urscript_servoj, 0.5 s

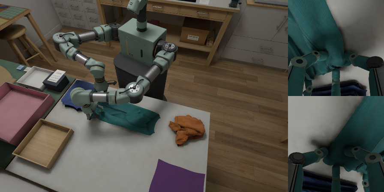R joints 102 25 -107 122 108 -87 108, 426 -62 19, 16 5 -99, 95 27 17, 39, tips 0 -27 146, 24 14 147, -24 14 147. L joints 86 3 -84 60 -126 118 34, 548 -22 19, -17 -5 -98, 95 27 -17, 39, tips 0 27 146, 24 -14 147, -24 -14 147. Torso joints 259. Base. Camera 777 506 863, -49 -32 -81, -55 84 0
servoj([1.7755, 0.4294, -1.8588, 2.1308, 1.8854, -1.5158, 1.8832]) # right
rq_move(185) # right
set_thumb([0.000, -0.027, 0.146]) # right
set_index([0.024, 0.014, 0.147]) # right
set_middle([-0.024, 0.014, 0.147]) # right
servoj([1.5069, 0.0544, -1.4718, 1.0548, -2.1987, 2.0522, 0.5928]) # left
rq_move(185) # left
set_thumb([0.000, 0.027, 0.146]) # left
set_index([0.024, -0.014, 0.147]) # left
set_middle([-0.024, -0.014, 0.147]) # left
set_torso([0.259])
set_base([0.000, 0.000, 0.0000])

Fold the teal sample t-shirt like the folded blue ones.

servoj([1.7732, 0.4296, -1.8597, 2.1322, 1.8799, -1.5144, 1.8865]) # right
rq_move(234) # right
set_thumb([0.000, -0.016, 0.144]) # right
set_index([0.012, 0.006, 0.143]) # right
set_middle([-0.011, 0.007, 0.144]) # right
servoj([1.5059, 0.0552, -1.4720, 1.0548, -2.1983, 2.0512, 0.5925]) # left
rq_move(240) # left
set_thumb([0.000, 0.015, 0.143]) # left
set_index([0.011, -0.005, 0.142]) # left
set_middle([-0.009, -0.005, 0.142]) # left
